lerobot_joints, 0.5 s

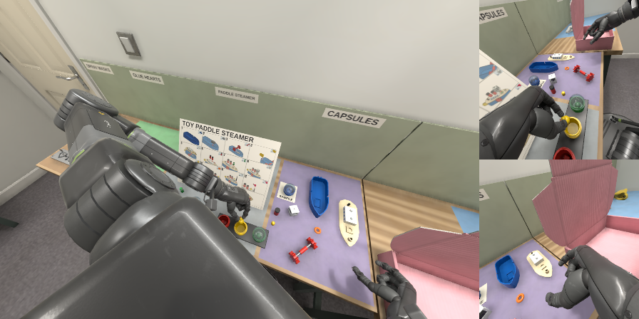R joints -24 33 -15 132 -3 -43 93, 350 -170 109, 42 63 -65, 83 -55 0, 40, tips 15 9 125, 15 84 125, 6 43 75, -10 40 66, -21 39 60. L joints 22 88 -75 139 22 -20 61, 201 202 97, -17 -33 -93, -89 47 0, 0, tips 15 -35 125, 16 -56 125, 6 -44 73, -9 -40 64, -22 -39 58. Torso joints 384. Base. Head 45 50. Camera 43 55 671, 46 45 -77, 70 -71 0
{"right_j1.pos": -23.7, "right_j2.pos": 33.1, "right_j3.pos": -14.8, "right_j4.pos": 132.0, "right_j5.pos": -3.0, "right_j6.pos": -43.2, "right_j7.pos": 92.8, "right_grip.pos": 42, "right_thumb_x.pos": 15.2, "right_thumb_y.pos": 8.5, "right_thumb_z.pos": 124.6, "right_index_x.pos": 15.1, "right_index_y.pos": 84.4, "right_index_z.pos": 125.3, "right_middle_x.pos": 6.3, "right_middle_y.pos": 43.2, "right_middle_z.pos": 74.5, "right_ring_x.pos": -9.9, "right_ring_y.pos": 40.0, "right_ring_z.pos": 65.7, "right_little_x.pos": -21.4, "right_little_y.pos": 39.0, "right_little_z.pos": 59.6, "left_j1.pos": 21.7, "left_j2.pos": 87.7, "left_j3.pos": -75.3, "left_j4.pos": 139.0, "left_j5.pos": 22.4, "left_j6.pos": -19.6, "left_j7.pos": 60.9, "left_grip.pos": 0, "left_thumb_x.pos": 15.0, "left_thumb_y.pos": -34.6, "left_thumb_z.pos": 124.5, "left_index_x.pos": 16.1, "left_index_y.pos": -55.8, "left_index_z.pos": 125.2, "left_middle_x.pos": 6.3, "left_middle_y.pos": -43.7, "left_middle_z.pos": 72.5, "left_ring_x.pos": -9.4, "left_ring_y.pos": -40.3, "left_ring_z.pos": 63.9, "left_little_x.pos": -21.6, "left_little_y.pos": -39.2, "left_little_z.pos": 57.8, "t1.pos": 383.5, "forward.pos": 0.0, "left.pos": 0.0, "turn_left.pos": 0.0, "pan.pos": 44.5, "tilt.pos": 50.1}

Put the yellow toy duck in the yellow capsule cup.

{"right_j1.pos": -23.7, "right_j2.pos": 33.1, "right_j3.pos": -14.8, "right_j4.pos": 132.0, "right_j5.pos": -3.0, "right_j6.pos": -43.2, "right_j7.pos": 92.8, "right_grip.pos": 42, "right_thumb_x.pos": 15.2, "right_thumb_y.pos": 8.6, "right_thumb_z.pos": 124.6, "right_index_x.pos": 15.1, "right_index_y.pos": 83.8, "right_index_z.pos": 125.3, "right_middle_x.pos": 6.3, "right_middle_y.pos": 43.2, "right_middle_z.pos": 74.6, "right_ring_x.pos": -9.9, "right_ring_y.pos": 40.0, "right_ring_z.pos": 65.7, "right_little_x.pos": -21.2, "right_little_y.pos": 39.0, "right_little_z.pos": 59.8, "left_j1.pos": 19.7, "left_j2.pos": 85.3, "left_j3.pos": -75.3, "left_j4.pos": 140.5, "left_j5.pos": 12.8, "left_j6.pos": -25.7, "left_j7.pos": 66.3, "left_grip.pos": 0, "left_thumb_x.pos": 15.3, "left_thumb_y.pos": -36.8, "left_thumb_z.pos": 123.9, "left_index_x.pos": 16.2, "left_index_y.pos": -54.0, "left_index_z.pos": 124.6, "left_middle_x.pos": 6.3, "left_middle_y.pos": -43.6, "left_middle_z.pos": 72.8, "left_ring_x.pos": -9.5, "left_ring_y.pos": -40.4, "left_ring_z.pos": 64.4, "left_little_x.pos": -21.4, "left_little_y.pos": -39.2, "left_little_z.pos": 57.7, "t1.pos": 383.5, "forward.pos": 0.0, "left.pos": 0.0, "turn_left.pos": 0.0, "pan.pos": 44.4, "tilt.pos": 50.1}
